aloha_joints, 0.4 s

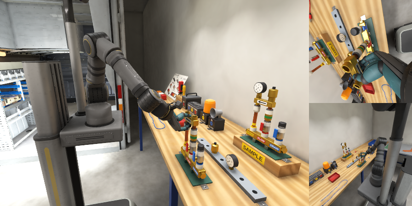R joints 78 28 25 109 -124 -50 -121, 451 -262 206, 91 42 -2, 0 -3 -100, 17, tips 12 23 104, 19 53 105, 6 53 105. Torso joints 586. Base. Camera 192 -828 447, 19 94 -27, 98 -20 -1
[1.365, 0.490, 0.440, 1.896, -2.172, -0.881, -2.112, 0.21, 0.012, 0.023, 0.104, 0.019, 0.053, 0.105, 0.006, 0.053, 0.105, 0.586, 0.000, 0.000, 0.000]

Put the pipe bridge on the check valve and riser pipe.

[1.357, 0.559, 0.434, 1.900, -2.153, -0.834, -2.179, 0.03, 0.018, 0.066, 0.079, 0.016, 0.031, 0.095, 0.004, 0.032, 0.094, 0.586, 0.000, 0.000, 0.000]
